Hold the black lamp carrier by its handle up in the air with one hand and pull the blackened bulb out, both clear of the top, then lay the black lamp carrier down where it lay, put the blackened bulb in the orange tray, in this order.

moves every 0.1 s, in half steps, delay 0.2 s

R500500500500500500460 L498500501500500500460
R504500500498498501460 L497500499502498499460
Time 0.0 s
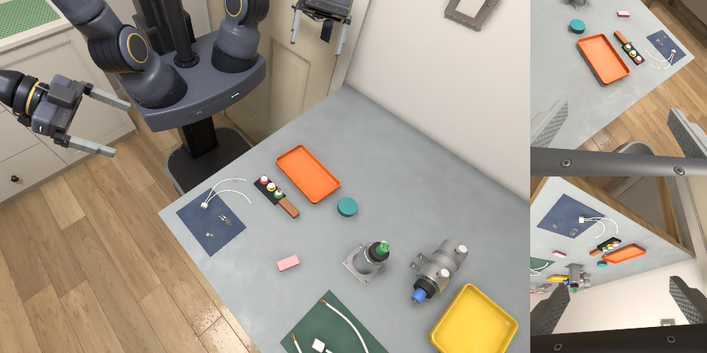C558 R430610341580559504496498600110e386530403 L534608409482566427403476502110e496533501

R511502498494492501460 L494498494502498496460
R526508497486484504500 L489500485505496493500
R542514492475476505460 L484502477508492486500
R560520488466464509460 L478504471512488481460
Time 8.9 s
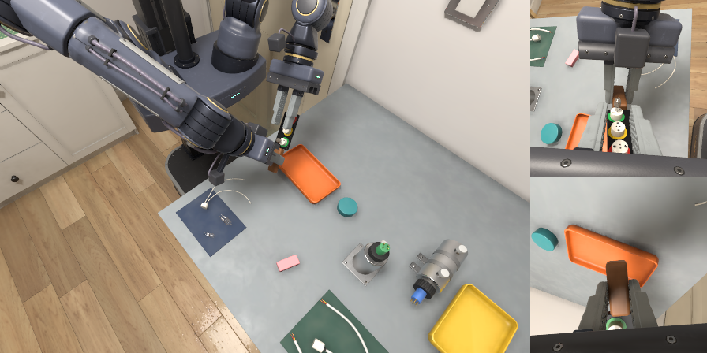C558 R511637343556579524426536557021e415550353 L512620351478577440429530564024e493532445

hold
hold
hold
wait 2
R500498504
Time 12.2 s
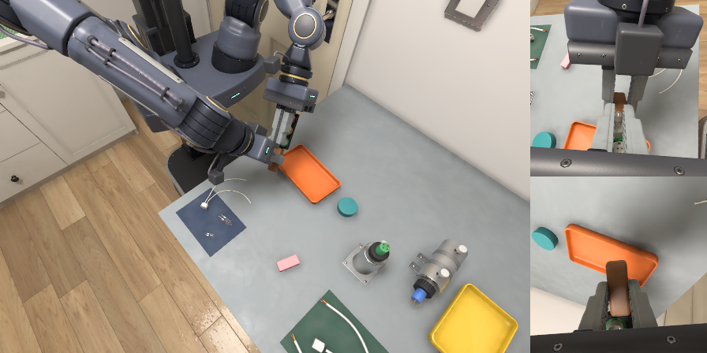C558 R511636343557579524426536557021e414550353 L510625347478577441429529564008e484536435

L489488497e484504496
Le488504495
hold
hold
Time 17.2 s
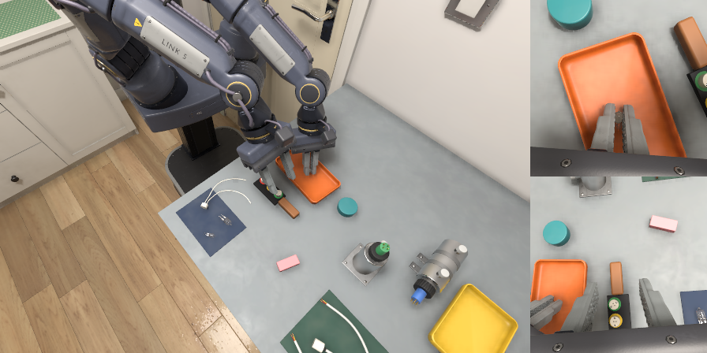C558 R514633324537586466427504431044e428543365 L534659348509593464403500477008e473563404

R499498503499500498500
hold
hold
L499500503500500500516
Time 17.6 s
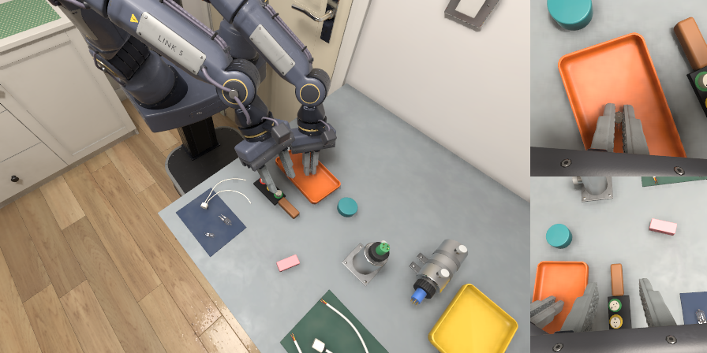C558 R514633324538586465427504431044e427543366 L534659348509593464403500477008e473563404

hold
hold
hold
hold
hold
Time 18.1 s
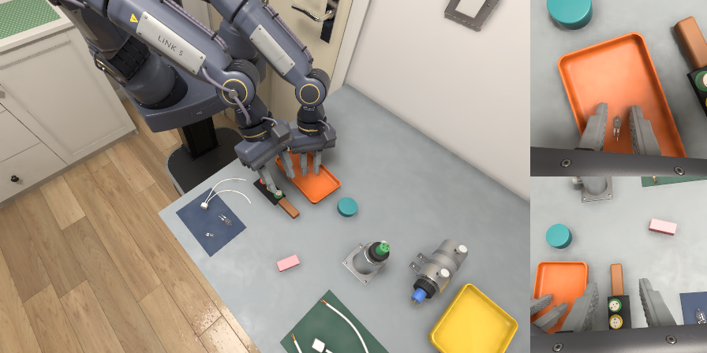C558 R514633324538586465427504431044e427543366 L534659348509593464403500477024e473563404

L498496501
L498490501
L499480503
L500464504
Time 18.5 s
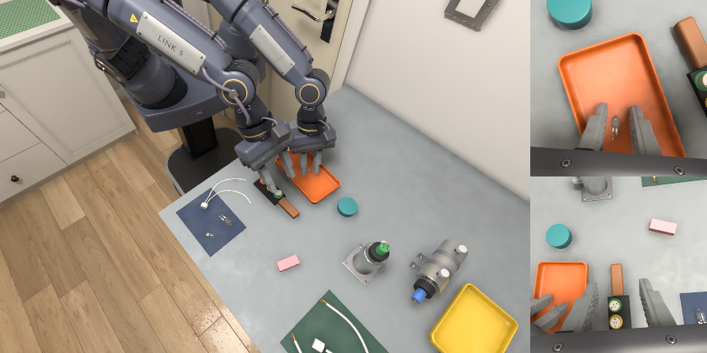C558 R514633324538586465427504431044e427543366 L534659348509593464403500477024e472563405

L498448508
L496430516
L495422526
L493426527
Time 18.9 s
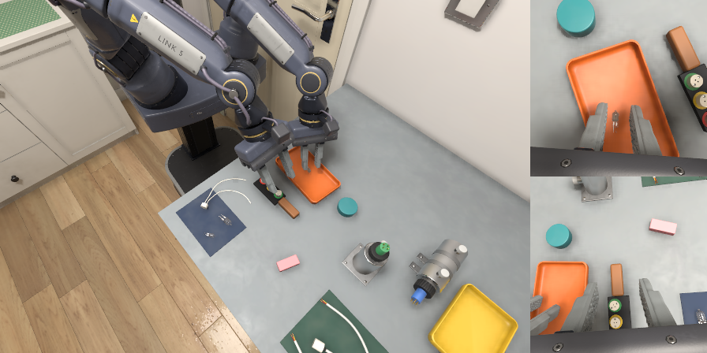C558 R514633324538586465427504431044e427543366 L534648349509593464403500477024e470558409

L494434525
L494448522
L497460518
L498472513
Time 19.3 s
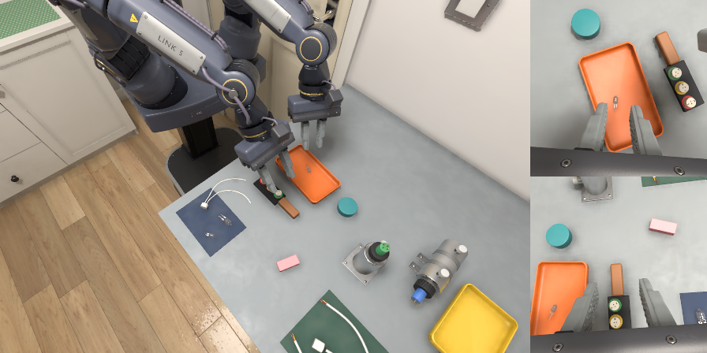C558 R514633324538586465427504431044e427543366 L533635354509593463403500477024e466552416

L498482508
hold
hold
hold
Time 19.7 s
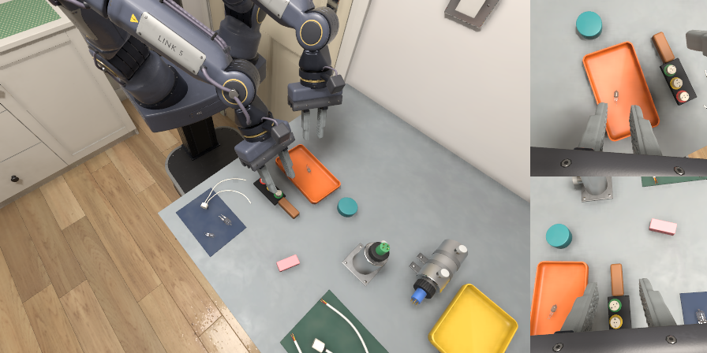C558 R514633324538586465427504431044e427543366 L532631356509593464403500477024e465550418

hold
L499498503
hold
hold
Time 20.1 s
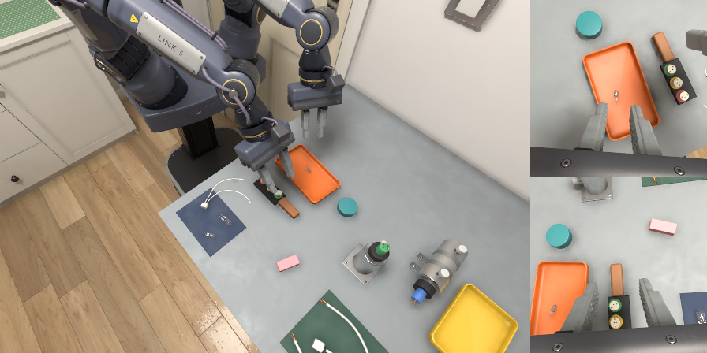C558 R514633324538586465427504431044e427543366 L532631356509593464403500477024e465550418

hold
hold
hold
hold
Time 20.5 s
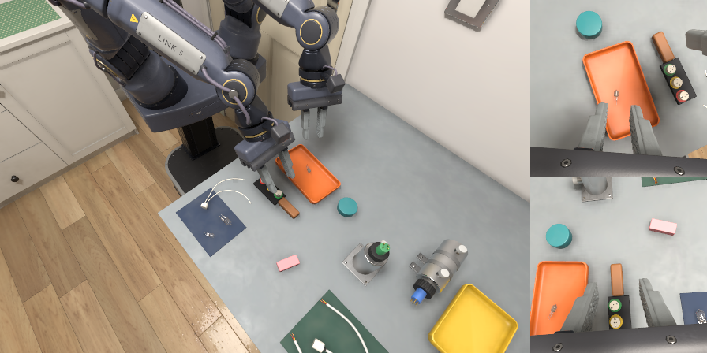C558 R514633324538586465427504431044e427543366 L532631356509593464403500477024e465550418

done
